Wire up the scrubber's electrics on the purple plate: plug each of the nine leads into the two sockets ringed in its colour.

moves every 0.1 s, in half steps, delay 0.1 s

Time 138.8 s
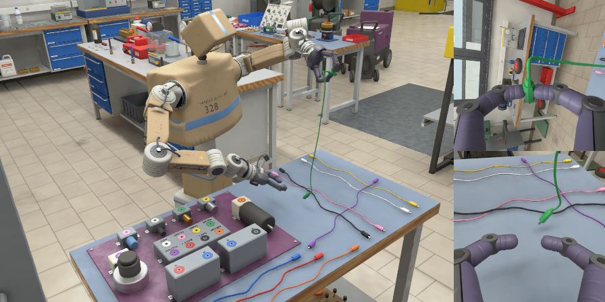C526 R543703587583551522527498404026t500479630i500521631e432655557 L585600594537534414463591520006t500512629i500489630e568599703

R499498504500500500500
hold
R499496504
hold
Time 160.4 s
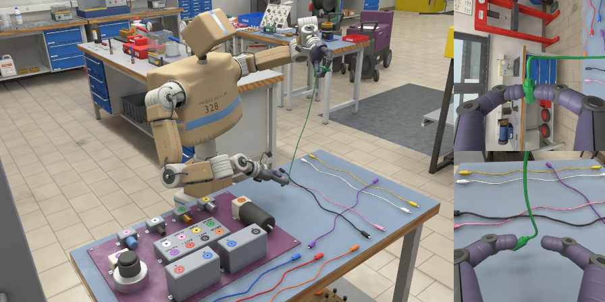C526 R546704599579550536542500409026t500478630i500521630e442687585 L583600608509534407471591531006t500512629i500489630e577606718

hold
hold
hold
hold
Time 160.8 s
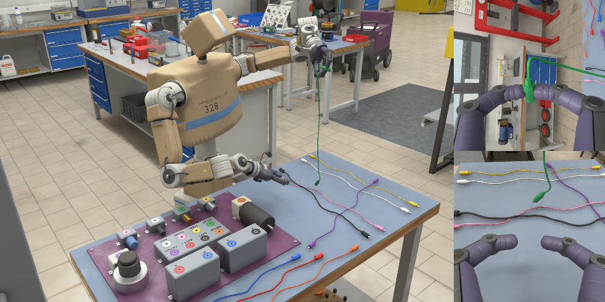C526 R546704599579550536542500409026t500478630i500521630e442687586 L583600608509534407471591531006t500512629i500489630e577606718

hold
hold
hold
hold
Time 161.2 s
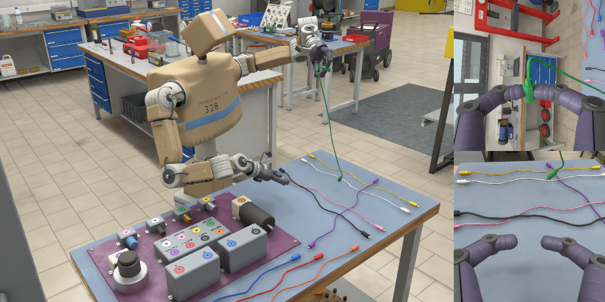C526 R546704599579550536542500409026t500478630i500521630e442687586 L583600608509534407471591531006t500512629i500489630e577606718

hold
hold
hold
hold
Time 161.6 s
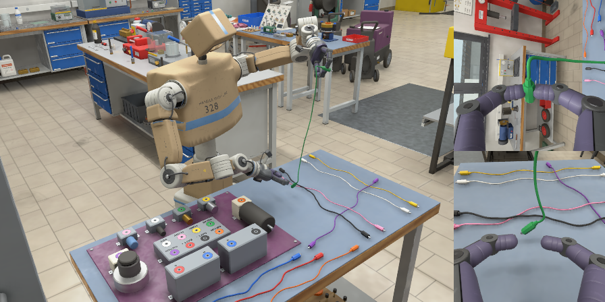C526 R546704599579550536542500409026t500478630i500521630e442687586 L583600608509534407471591531006t500512629i500489630e577606718

hold
hold
L498504501
L498512501
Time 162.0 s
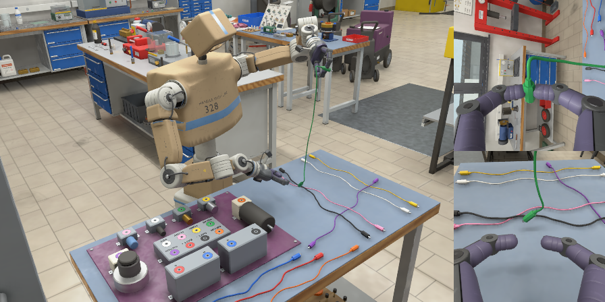C526 R546704599579550536542500409026t500478630i500521630e442687586 L583600608509534407471591531006t500512629i500489630e577606718

L499520504
L499522504
L497516503
L498510501
